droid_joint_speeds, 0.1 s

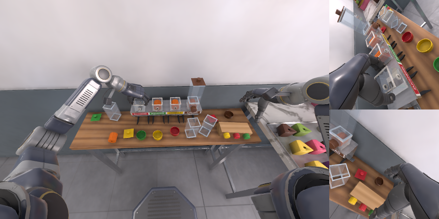R joints 86 70 -57 112 71 -91 13, 420 -388 1045, 0 0 -100, 100 0 0, 96, tips 15 -12 123, 21 106 124, 4 106 125, -13 107 122, -28 104 102. L joints 37 68 -63 79 86 -79 -62, 556 115 968, 26 0 -97, 1 100 0, 55, tips 15 -10 125, 24 -79 126, 7 -79 126, -10 -43 56, -22 -42 51. Torso joints 562. Base. Camera 111 -4 1420, 65 -3 -76, -4 -100 0

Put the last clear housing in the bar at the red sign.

[0.00, 0.00, 0.00, 0.00, 0.00, 0.00, 0.00, 0.00, 0.000, 0.000, 0.000, 0.000, 0.000, 0.000, 0.000, 0.000, 0.000, 0.000, 0.000, 0.000, 0.000, 0.000, 0.000, -0.01, 0.03, 0.02, 0.02, 0.01, -0.02, 0.03, 0.35, -0.001, 0.025, 0.000, 0.000, -0.034, -0.001, 0.000, -0.036, 0.000, 0.000, 0.006, 0.010, 0.000, 0.000, 0.000, 0.000, 0.000, 0.000, 0.00]
